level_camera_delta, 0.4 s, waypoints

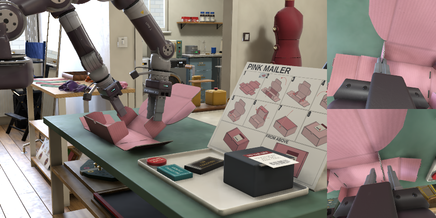R -30 277 1372, -12 99 -10, 52 -2 -86, 35. L -156 295 1543, 44 86 25, 51 -1 -86, 2. Base. Camera 357, 0 18 98, 100 0 0

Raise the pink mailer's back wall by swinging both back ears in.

R502508500500500500465 L499501499504500494498 B500500500
